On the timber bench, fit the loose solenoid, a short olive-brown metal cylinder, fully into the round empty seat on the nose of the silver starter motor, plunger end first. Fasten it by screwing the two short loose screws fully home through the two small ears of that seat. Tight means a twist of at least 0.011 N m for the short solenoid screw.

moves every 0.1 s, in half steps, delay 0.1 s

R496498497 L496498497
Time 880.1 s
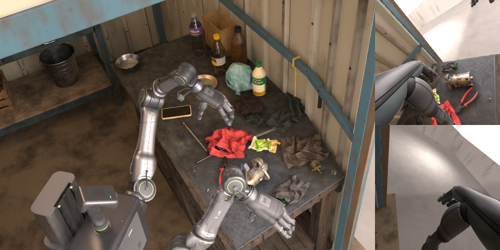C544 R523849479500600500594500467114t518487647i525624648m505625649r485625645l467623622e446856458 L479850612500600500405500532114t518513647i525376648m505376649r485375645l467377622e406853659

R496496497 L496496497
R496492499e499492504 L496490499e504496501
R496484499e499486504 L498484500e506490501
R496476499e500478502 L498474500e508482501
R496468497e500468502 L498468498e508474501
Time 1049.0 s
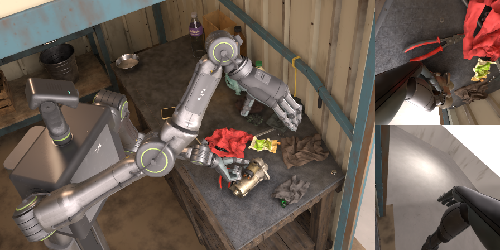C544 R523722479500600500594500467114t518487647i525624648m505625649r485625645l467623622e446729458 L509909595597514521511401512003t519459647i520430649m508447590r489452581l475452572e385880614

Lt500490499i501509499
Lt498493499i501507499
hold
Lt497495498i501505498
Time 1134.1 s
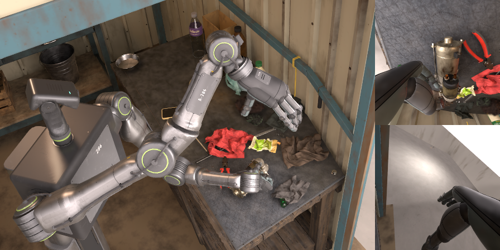C544 R524722479500600500594500467114t518487647i525624648m505625649r485625645l467623622e446729459 L525905583528518594487403522018t518469648i518419649m507448588r488452578l474453571e435878569

L496454499
L486462512
L481476517
L481492519
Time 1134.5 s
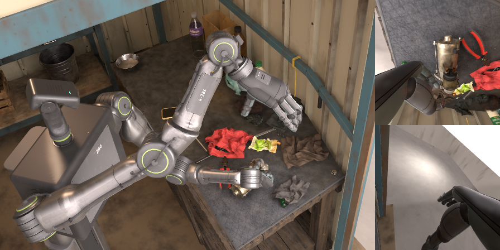C544 R523722479500600500594500467114t518487647i525624648m505625649r485625645l467623622e446729459 L524898584528518594487403522018t518469648i518419649m507448588r488452578l474453571e436878571

L488506510
L496516499
L503518490
L508516487
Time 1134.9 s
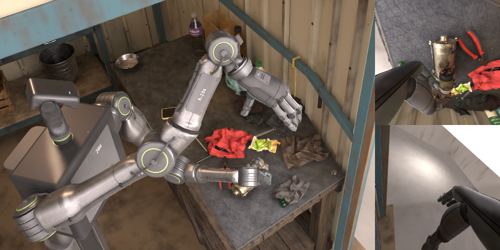C544 R523722479500600500594500467114t518487647i525624648m505625649r485625645l467623622e446729459 L524900585528518594487403522016t518469648i519423648m507448588r488452578l474453571e434878571

L506516489
L501518494i499494501
L496520501i499495501
L491520507i499496501
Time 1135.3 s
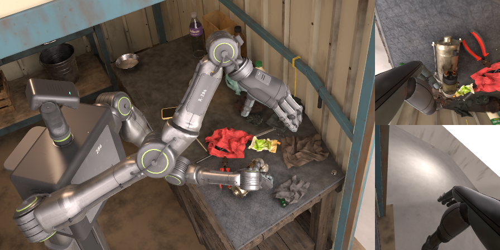C544 R524722479500600500594500467114t518487647i525624648m505625649r485625645l467623622e446729459 L525903584528518594487403522018t518469648i518419649m507448588r488452578l474453571e435878570

L486518510
L486514510
L493510503i500502500
L503504494
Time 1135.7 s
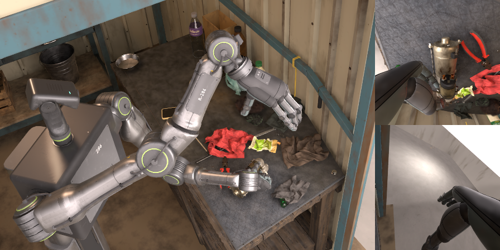C544 R523722479500600500594500467114t518487647i525624648m505625649r485625645l467623622e446729459 L523907586528518594487403522018t518469648i518418650m507448588r488452578l474453571e433879571

L510492485
L515480480
L513478484
hold
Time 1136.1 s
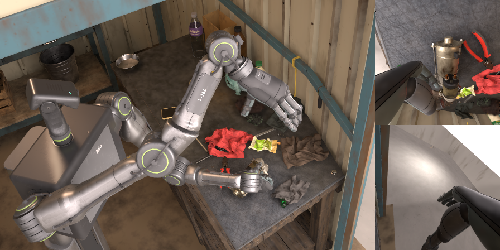C544 R524722479500600500594500467114t518487647i525624648m505625649r485625645l467623622e446729459 L525905583528518594487403522018t518469648i518419650m507448588r488452578l474453571e435878569

hold
hold
hold
hold
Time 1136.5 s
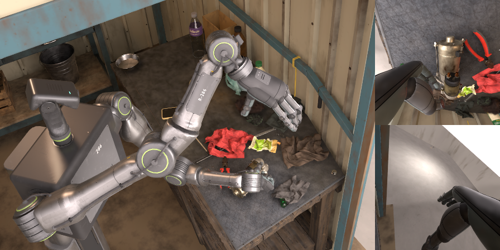C544 R523722479500600500594500467114t518487647i525624648m505625649r485625645l467623622e446729459 L526904583528518594487403522018t518469648i518419650m507448588r488452578l474453571e436878569

L499482496
L496468497
L491458503
L484462512
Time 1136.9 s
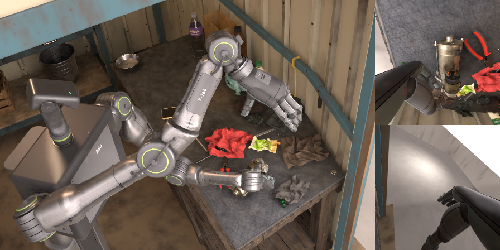C544 R524722479500600500594500467114t518487647i525624648m505625649r485625645l467623622e446729459 L526901583528518594487403522018t518469648i518419650m507448588r488452578l474453571e436878569

L481476517
L481492517
L488506510
L496516499
